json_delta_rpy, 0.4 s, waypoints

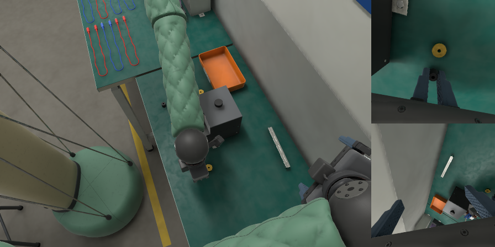R 898 -269 329, 22 56 -80, -61 -56 -56, 110. L 638 -162 25, 0 0 -100, 27 -96 0, 15. Base. Camera 666 -416 836, -6 47 -88, 99 -6 -10

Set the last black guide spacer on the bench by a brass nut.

{"left": {"position": {"x": -0.8, "y": 0.2, "z": -6.5}, "grip": 0.00}, "base": {"forward": 0.0, "left": -0.1, "turn_left": 0.0}}
